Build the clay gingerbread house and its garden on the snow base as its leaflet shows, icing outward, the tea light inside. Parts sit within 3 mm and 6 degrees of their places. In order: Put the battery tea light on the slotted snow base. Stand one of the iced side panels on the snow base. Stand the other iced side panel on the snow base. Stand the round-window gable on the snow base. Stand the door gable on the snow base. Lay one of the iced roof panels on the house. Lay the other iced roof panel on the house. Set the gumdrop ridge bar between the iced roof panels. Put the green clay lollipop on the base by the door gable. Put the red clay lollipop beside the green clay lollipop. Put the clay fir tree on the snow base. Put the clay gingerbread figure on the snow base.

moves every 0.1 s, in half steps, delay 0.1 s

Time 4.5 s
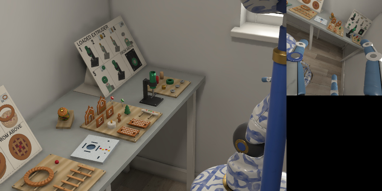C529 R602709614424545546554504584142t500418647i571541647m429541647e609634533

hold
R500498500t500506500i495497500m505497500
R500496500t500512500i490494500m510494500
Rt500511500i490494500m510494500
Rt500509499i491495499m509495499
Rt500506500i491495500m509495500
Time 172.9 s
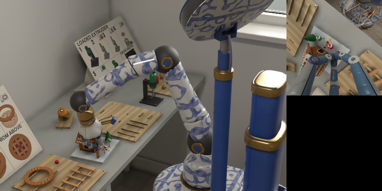C529 R447759626512595530466532412000t500494645i508504646m492504646e513669620

R500500500
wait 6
R502500499503500501500
R502502499
hold
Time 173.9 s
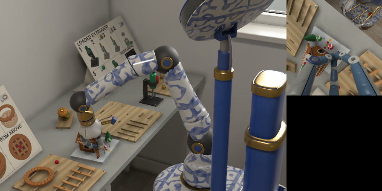C529 R447759626512594531466533412000t500494645i508504646m492504646e513669620

R500504500
R500504500
R500504500t500501500
R500504500
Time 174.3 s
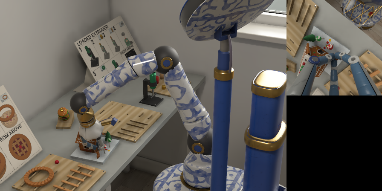C529 R447760626512594532466534412000t500494645i508504646m492504646e513669620

R500504500
hold
hold
hold
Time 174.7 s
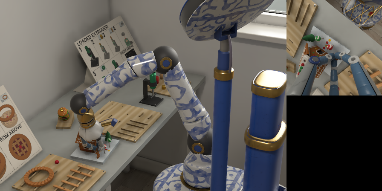C529 R447761626512594532466534412000t500494646i508504646m492504646e513669620

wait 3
R500502500499500498500
R500506500500500496500i490498495m510498495
R500506500t500500499i496499499m504499499
R500504500t500499500i501500500m499500500
R500502500t500498500i501501500m499501500
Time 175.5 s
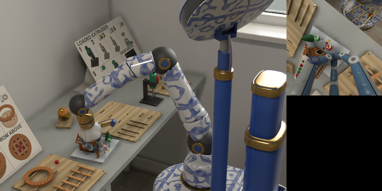C529 R447762626514594531467534412001t500494646i508504647m492504646e511670620

Rt500498500i501501499m499502499
Rt500497500i502502499m498502499
Rt500496501i503503500m497502500
Rt500497500i503502500
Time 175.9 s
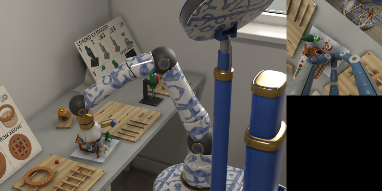C529 R447762626514594531467534412005t500491646i510505646m490505646e511670620

Rt500497500i501501500
hold
Rt500498500m500501500
R500498500t500499501
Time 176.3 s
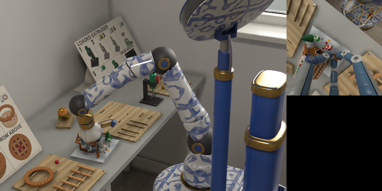C529 R447762626514594531467534412011t500487646i512507646m488506646e511670620

R498488497t500499501
R497482495
R497486495e502498485
Re502496470
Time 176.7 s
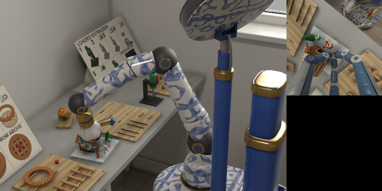C529 R447760626514594531467534412012t500486647i512507646m488507646e511670620

R502498499e503496467
Re504496469
R500498500500502500500e501498468
Re500500469
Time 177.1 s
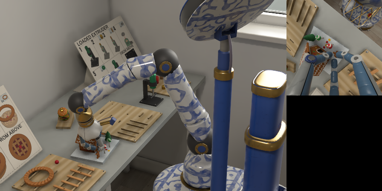C529 R447759625514594531466534412012t500486647i512507646m488507646e512669614

Re502500470
R503492501501498502500t500496500i504503500m496502500e510496475
R507474493499498510500t500490500i508505500m491505500e535486487
R514458489498498520500t500486500i513508501m487507501
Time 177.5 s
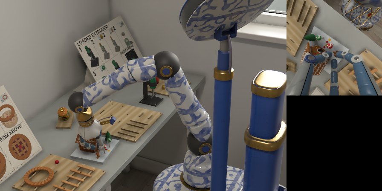C529 R447759625514594531466534412014t500485647i513507646m487508646e513668607

R525458491498496527500t500483500i515509501m485509501
R533464493497494533500t500486500i513508500m487508500
R536466494496494535500
R536466494495494537500
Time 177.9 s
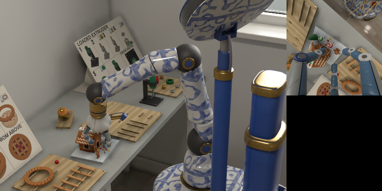C529 R451751623494595530463526411050t500466647i528517647m472517647e531663609

R536468494496494535500i502501500m498501500
R535468492496494535500
R533470493495496534500
R535470495495496534500
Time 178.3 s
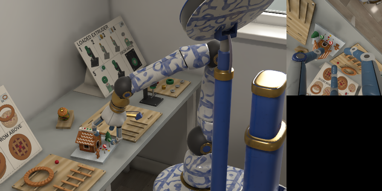C529 R459742621464590526462512408059t500463647i532519646m467519647e556663613

R535468495496494535500
R533468493498494534500
R529474493498496530500
R523480495498496523500
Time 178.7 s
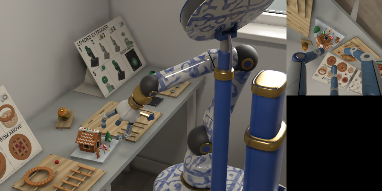C529 R465736620443579523463501407059t500462647i532519646m467519647e579669616

R516486499498498515500
R509492499499498510500
R503496498
hold
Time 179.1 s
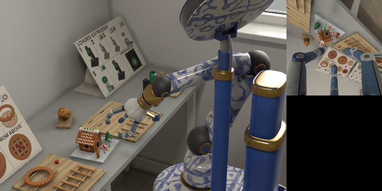C529 R468732620432571521466495406059t500462647i532519646m467519647e590675616

hold
hold
hold
hold
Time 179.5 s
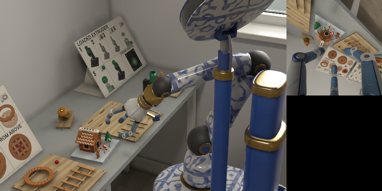C529 R468732620433571521466495406059t500462647i532519646m467519647e590675616

hold
hold
hold
hold
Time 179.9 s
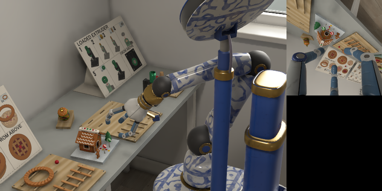C529 R468732620433571521466495406059t500462647i532519646m467519647e590675616

done
